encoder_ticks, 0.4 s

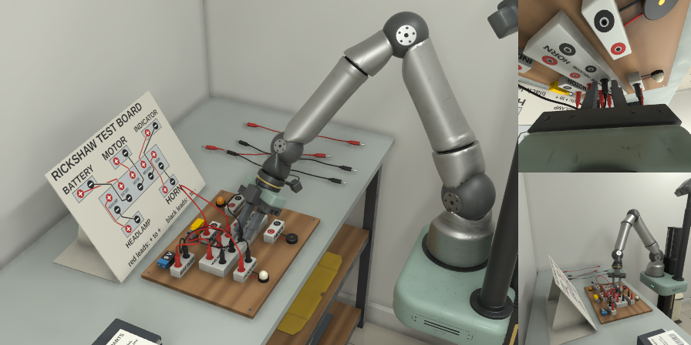R joints 27 30 48 123 25 14 -76, 499 216 57, 25 53 -81, -91 42 0, 24. Torso joints 440. Camera -100 1265 1048, 39 -73 -56, -89 -46 -2
2354,2388,2597,3446,2333,2207,1188,24,440

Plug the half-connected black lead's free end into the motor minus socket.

2392,2364,2619,3454,2337,2235,1181,24,440
